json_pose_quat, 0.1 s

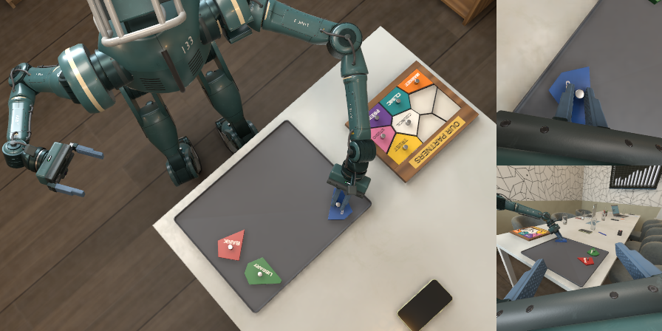R 263 -321 1025, 68 73 -7, 71 -64 28, 110. L 608 255 778, 34 -47 -81, -81 -59 -1, 17. Base. Camera 829 -30 2271, -29 7 -95, 46 88 -8
{"right": {"position": [0.263, -0.321, 1.025], "rotation": [0.180, -0.623, -0.383, -0.658], "gripper": 0.110}, "left": {"position": [0.608, 0.255, 0.778], "rotation": [0.137, 0.848, -0.434, 0.273], "gripper": 0.017}, "base": [0.000, 0.000, 0.000]}

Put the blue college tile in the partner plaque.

{"left": {"rotation": [0.136, 0.848, -0.433, 0.274], "gripper": 0.007}}
